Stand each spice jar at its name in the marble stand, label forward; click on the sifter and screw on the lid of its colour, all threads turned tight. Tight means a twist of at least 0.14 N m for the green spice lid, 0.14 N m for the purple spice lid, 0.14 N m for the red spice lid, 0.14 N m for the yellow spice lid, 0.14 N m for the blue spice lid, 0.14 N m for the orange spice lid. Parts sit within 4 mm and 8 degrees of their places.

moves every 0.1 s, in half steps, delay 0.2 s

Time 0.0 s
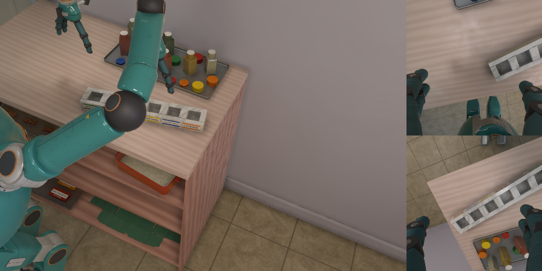C549 R476702476500600500424500565126t500425646i512574647m488574647e469667405 L405715531500600500576500435126t500575645i512426647m488426647e333673539

hold
B501499496
B504497487
B507493475
B511489462
B514486451
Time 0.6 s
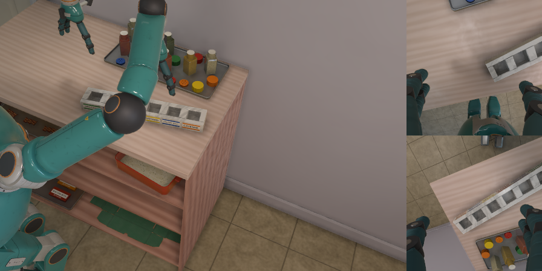C549 R479702473500600500426500567126t500425646i512574647m488574647e469667403 L409714530500600500575500433126t500575645i512426647m488426647e336673540

B516484442
B517482435
B519480429
B520479426
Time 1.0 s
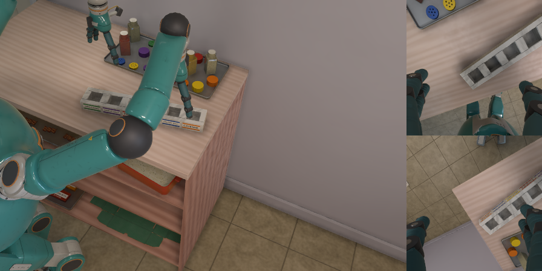C549 R495702452500600500437500578126t500425646i512574647m488574647e474667386 L435715519500600500563500422126t500575645i512426647m488426647e361673540

B520479425
B519480427
B518481431
B517482437
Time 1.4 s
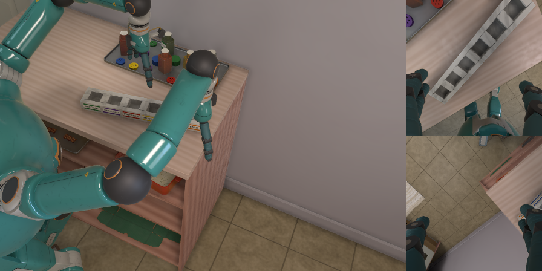C549 R511702417500600500456500590126t500425646i512574647m488574647e476667358 L469715496500600500544500410126t500575645i512426647m488426647e401673534

B515485444
B513487454
B510491465
B506494477
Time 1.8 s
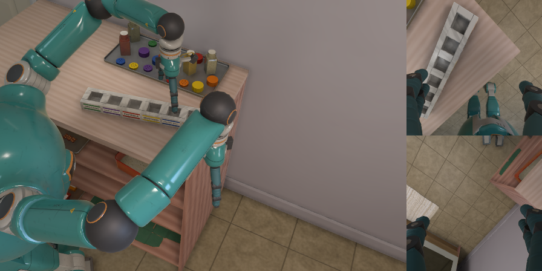C549 R519702386500600501474499597126t500425646i512574647m488574647e472667334 L491715472500600501526501403126t500575645i512426647m488426647e433673521

B503497490
hold
hold
hold
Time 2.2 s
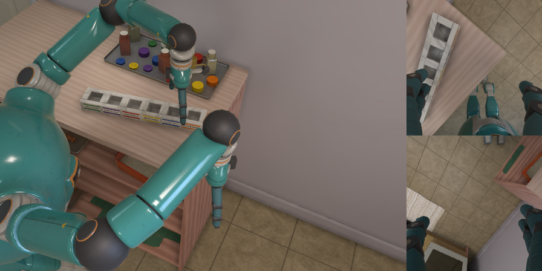C549 R519702376500600501480499598126t500425646i512574647m488574647e469667325 L497715464500600501521501402126t500575645i512426647m488426647e445673514

hold
hold
L492502520500486500500t500493500i500507500m500507500
L483506544500470500500t500488500i500512500m500512500
L473510573500452500500t500489500i500511500m500511500
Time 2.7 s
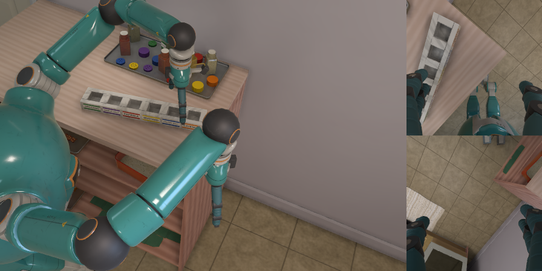C549 R519702377500600500479500598126t500425646i512574647m488574647e470667325 L497715464500600500521500402126t500575645i512426647m488426647e445673515

L467514595500436500500t500491500i500511500m500511500
L462514609500426500500t500493500i500511500m500511500
L459516612500424500500t500494500i500511500m500511500e425514564
L459516612500422500500t500494500i500511500m500511500e421516558
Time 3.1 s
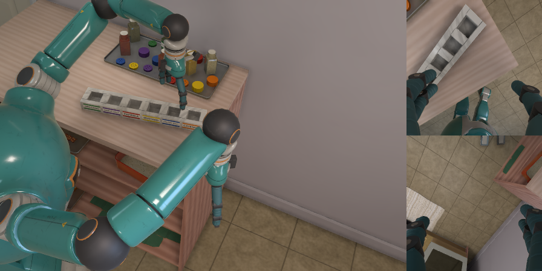C549 R519702377500600500479500598126t500425646i512574647m488574647e470667325 L492717479500600500553500415106t500563646i512439647m488439647e436675526

L459514612500422500500t500494500i500511500m500511500e424522552
L459516615501422501500t500493500i500511500m500511500e428526545
L460516613501422501500t500492500i500511500m500511500e431530539
L460514610500424500500t500491500i500505500m500505500e433530534
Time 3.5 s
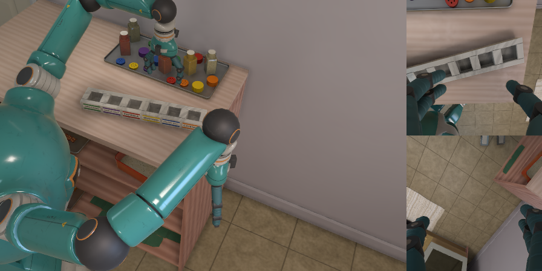C549 R519702377500600500479500598126t500425646i512574647m488574647e470667325 L482720504501600500592499460085t500555646i512453647m488453647e418679539

L460516613500422500500t500491500i500505500m500505500e436530528
L460516613500422500500t500491500e441528522
L460516613501424501500t500496500i500501500m500501500
L460516613501424501500t500492499i500510499m500510499
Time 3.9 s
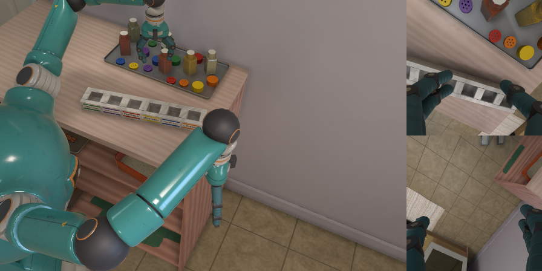C549 R519702377500600500479500598126t500425646i512574647m488574647e470667325 L473724529501600500598499519066t500545646i512461647m488461647e403686547

L460516613500424500500t500497500i500501500m500501500
L460514613501422499500t500489498i500508499m500508499
L460514613503422500500t500499500i500497500m500497500
L460516613501422501500t500501500
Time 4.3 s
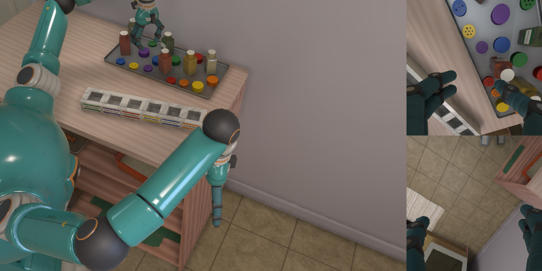C549 R519702377500600500479500598126t500425646i512574647m488574647e470666325 L464727554500600500571500571052t500537646i512468647m488468647e392691550

L460516613500424500500
L460516613501424499500
L460516613503424500500
L462514609501426501500
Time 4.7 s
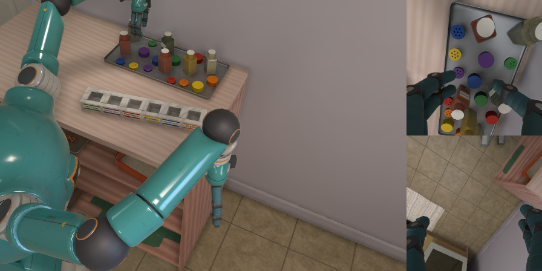C549 R519702377500600500479500598126t500425646i512574647m488574647e470666325 L454731579500600500518500598053t500536645i512466647m488466647e389694551

L465512599501434501500
L474510575503450500500e544492494
L485506549503466500500
L494498524503484500500
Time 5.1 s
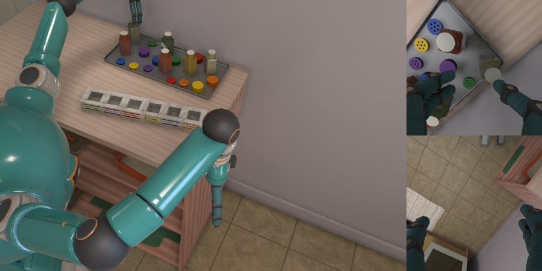C549 R519702377500600500479500598126t500425646i512574647m488574647e470666325 L445734603500600499463501593054t500536645i512465647m488465647e395694551

hold
hold
hold
L504518496500504500500
